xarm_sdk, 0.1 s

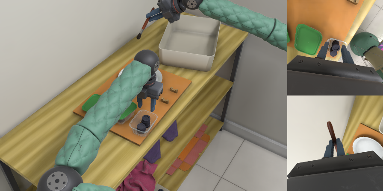R 1032 -224 261, 71 48 -53, -34 -43 -84, 11. L 749 40 96, 0 -1 -100, -91 -41 0, 42. Camera 72 632 972, 56 -48 -67, -65 -76 0
right.set_servo_cartesian([1032.0, -224.2, 261.2, -122.1, -8.2, -50.9])
right.set_gripper_position(86)
left.set_servo_cartesian([748.8, 40.5, 95.6, 179.8, -0.3, -66.1])
left.set_gripper_position(321)

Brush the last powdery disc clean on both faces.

right.set_servo_cartesian([1033.0, -224.7, 260.1, -122.1, -8.2, -50.9])
right.set_gripper_position(3)
left.set_servo_cartesian([789.4, 13.7, 101.6, 179.8, -0.2, -59.0])
